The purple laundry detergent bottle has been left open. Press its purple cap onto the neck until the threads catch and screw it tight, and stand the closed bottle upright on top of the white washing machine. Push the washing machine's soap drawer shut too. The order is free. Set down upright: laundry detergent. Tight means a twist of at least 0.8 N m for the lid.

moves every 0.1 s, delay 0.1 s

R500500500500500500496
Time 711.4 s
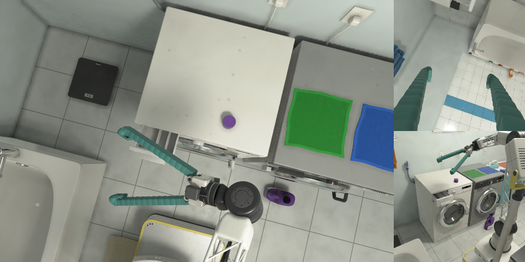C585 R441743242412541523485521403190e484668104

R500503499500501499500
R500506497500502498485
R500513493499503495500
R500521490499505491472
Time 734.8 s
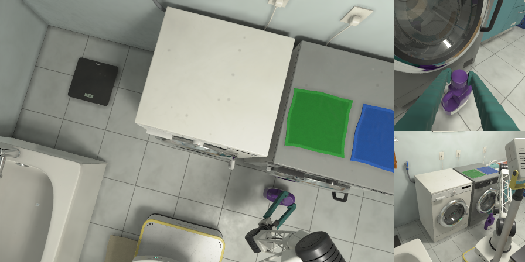C585 R644967187560570539553501415055e609769165

hold
hold
hold
hold
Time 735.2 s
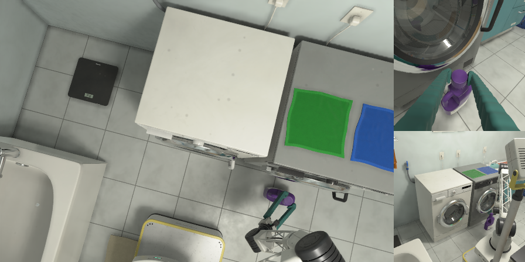C585 R644967187560570538553500415055e609769165

hold
R501501500499500501500
hold
hold
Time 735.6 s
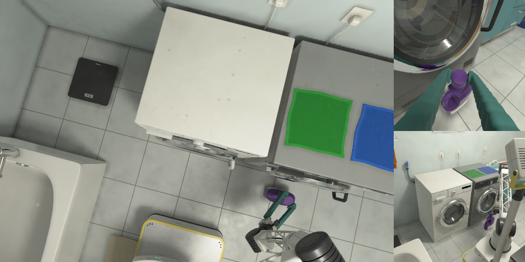C585 R644967187560571538553500415055e608768164

R500502500
hold
R500502499
hold
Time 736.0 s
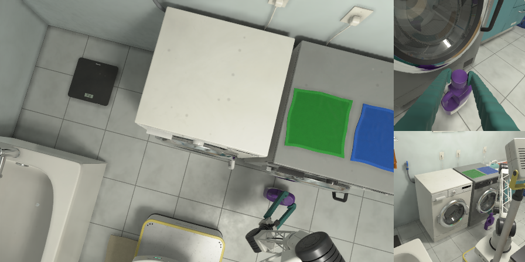C585 R644967187560570538553501415055e609768164

R499502499
R498502500
R499502501
hold
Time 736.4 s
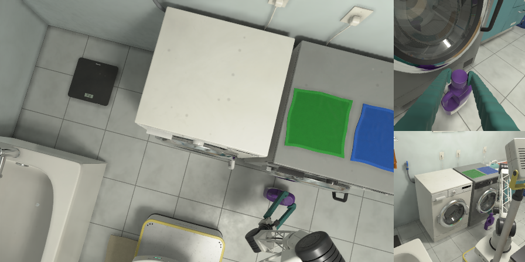C585 R644967187560570538553501415055e609769165

hold
R501502501
hold
R502502500
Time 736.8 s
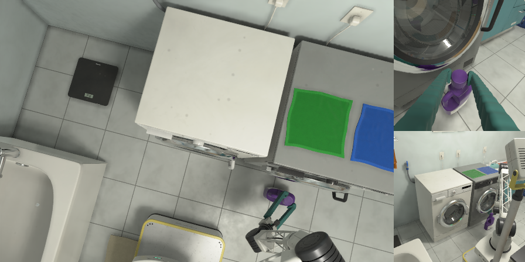C585 R644967187560570538553501415055e609768165

hold
R502502499
R500500499
R499500500
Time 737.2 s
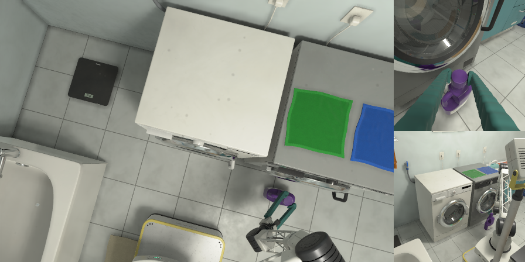C585 R644967187560571538553500415055e609768164

R499501500
R499503500
R500504500
R500505499499500500500
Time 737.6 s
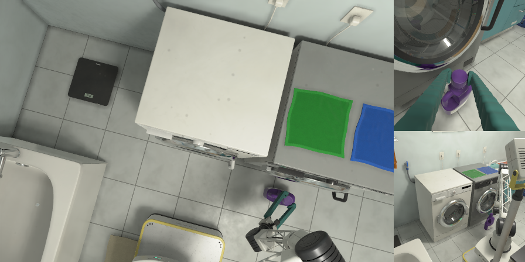C585 R644968187560571538553500415055e609769165

R500504499
R499505500
R499505500
R500505500
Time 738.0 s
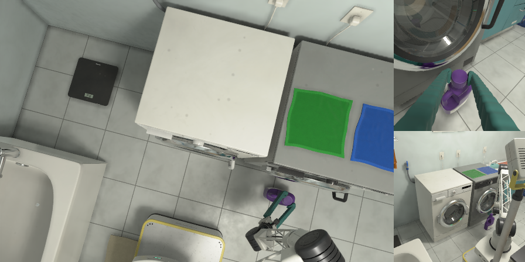C585 R644970187560571537553500415055e609771166

R500505499
R500504500
R500503500
R500503500
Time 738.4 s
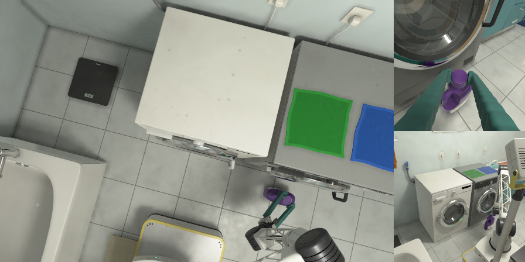C585 R644972187560571537553500415055e610773166

R500504500
R500504500
R500504500
R500504500499500500500
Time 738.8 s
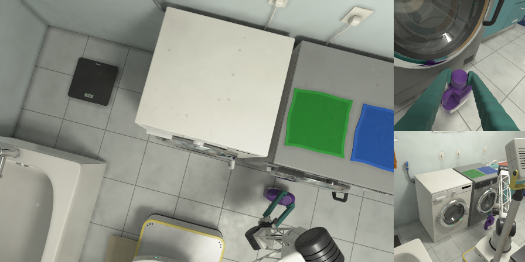C585 R644974187560571537553499415055e611775167

R500504500
R500504499
R500505500
R500506500499500500500
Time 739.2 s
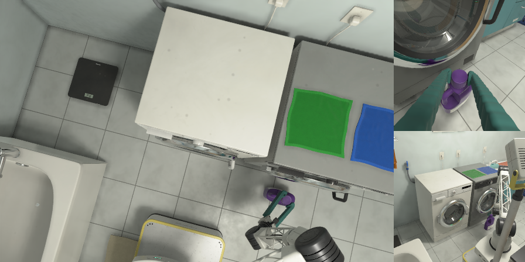C585 R644975187560571537553499415055e611776167

R499506500500500501500
hold
R499506500500500501500
hold
R499505500
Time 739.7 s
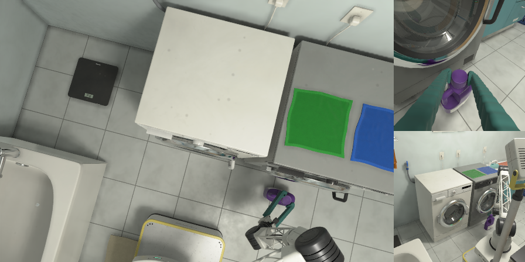C585 R644975187559571537553500415055e611776167

R499505500499500501500
R500500500500500500500
hold
hold
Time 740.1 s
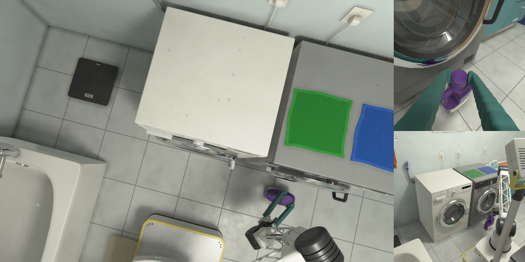C585 R644975187560571537553500415055e611776167

hold
hold
R500498500500500500524
R500497500
R500498500499499502500
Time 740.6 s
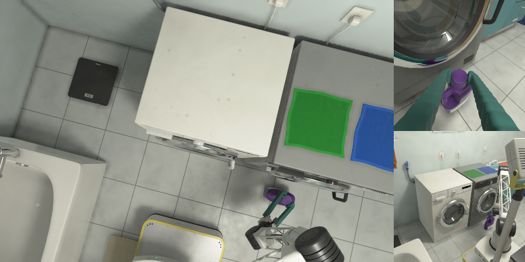C585 R644975187560571537553499415055e611776167

R500499500497499505500
R500499500492497509500
R500499500488495512500
R499499499485492513500
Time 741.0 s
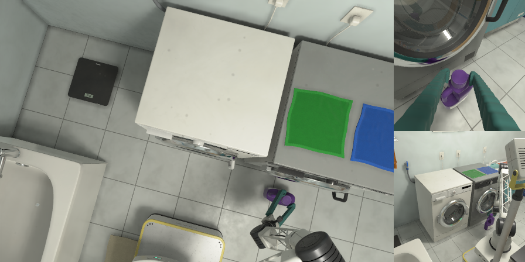C585 R644975187553578533556498417073e609768165

R498499499484490514500
R498499500484487514500
R499499500483483514500
R499500499483481513500
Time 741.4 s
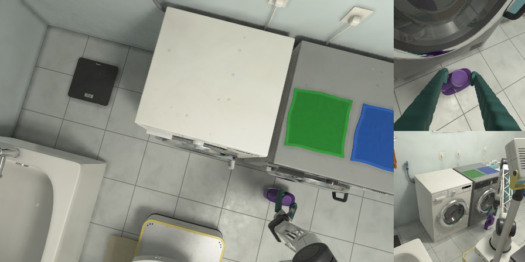C585 R644975187533592521570492429079e601751160

R499499500488485510500
R499500500494491506500
R500501499497494503500
R500501497497495502500
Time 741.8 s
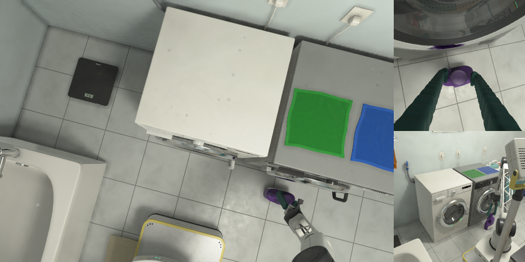C585 R644975187518598512583491445079e598747158

R501501497497496501500
R500500500497496502500
R498500503498495502500
R498500503499495502500
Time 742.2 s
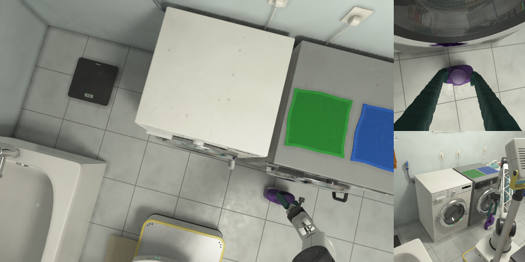C585 R644975187515598509587492451079e599747158

R499500501499495502500
R500500499498495503500
R500500499498495503500
R500501499498495502500
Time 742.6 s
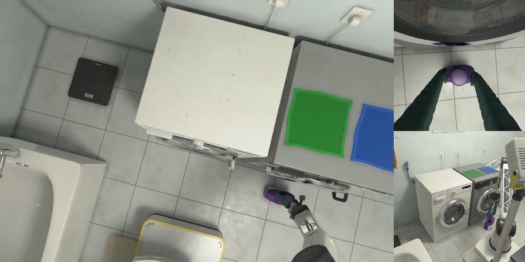C585 R643975187511599507590493457079e599747159

R500500500497492503500
R500500500495481504500
R500500500494471506500
R500501499495464505500
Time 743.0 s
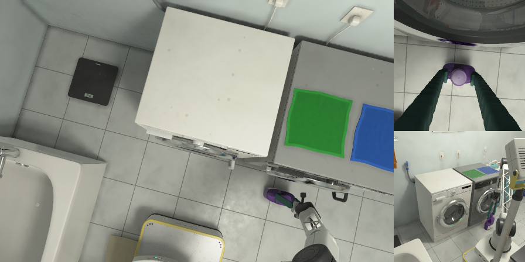C585 R643975187505600503597496477079e600749159

R500500499497461503500
R499500500499459501500
R499500500500458500500
R500500500500458500500
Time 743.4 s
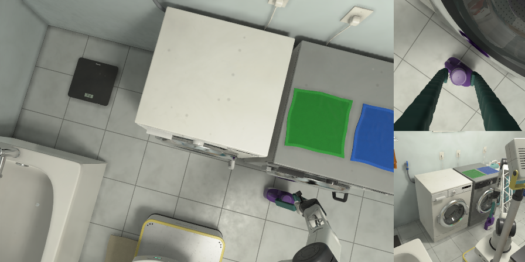C585 R643975187500600500594500534079e601751160

R500500500500459500500
R500500500500459500500
R500500500500458499500
R500499500500458499500
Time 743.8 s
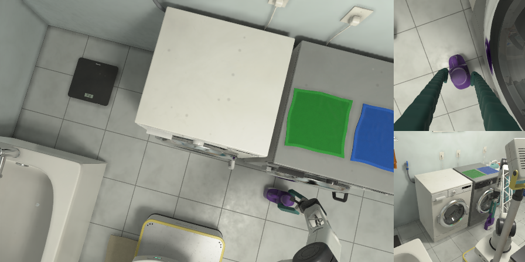C585 R643975187500600500558500581079e601752160

R500500500500458500500
R500500500500459500500
R500500500500462500500
R500499500500466500500
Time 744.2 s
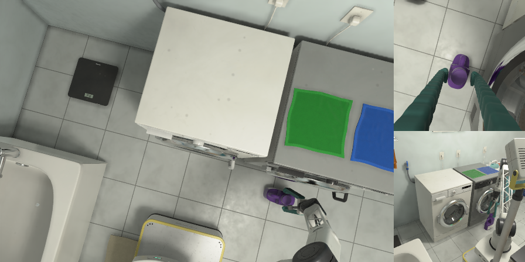C585 R643976187500600500501500600079e601751160

R500500500500475500500
R500500500500484500460
R500500500500492500460
R500500500500498500460
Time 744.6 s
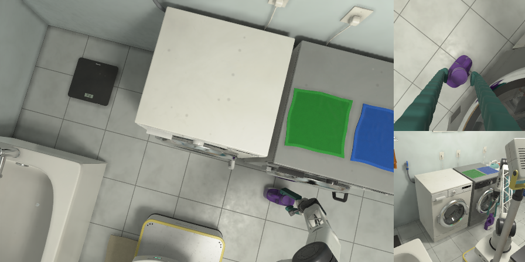C585 R643975187500600500469500595079e601751160

hold
hold
R500499500500500500460
R500499500500500500460
